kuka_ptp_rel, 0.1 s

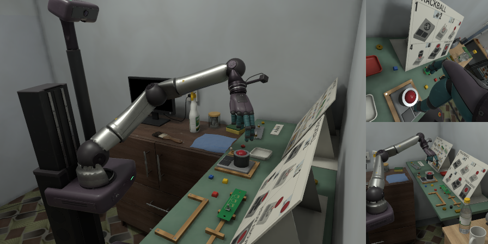R joints -57 61 -92 56 32 93 64, 610 134 160, 0 0 -100, 29 -96 0, 88, tips 15 -6 124, 23 96 125, 6 99 125, -10 40 66, -22 39 60. Torso joints 543. Base. Camera 630 -694 501, -27 90 -34, 96 27 -6

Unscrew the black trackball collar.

PTP_REL {A1 -1.27, A2 1.15, A3 0.66, A4 2.17, A5 0.37, A6 -1.72, A7 0.82}
GRIP(79.1)
SET_thumb({thumb_x 0.0, thumb_y 2.9, thumb_z -0.2})
SET_index({index_x 1.0, index_y -4.5, index_z 0.5})
SET_middle({middle_x 0.0, middle_y 1.9, middle_z 0.0})
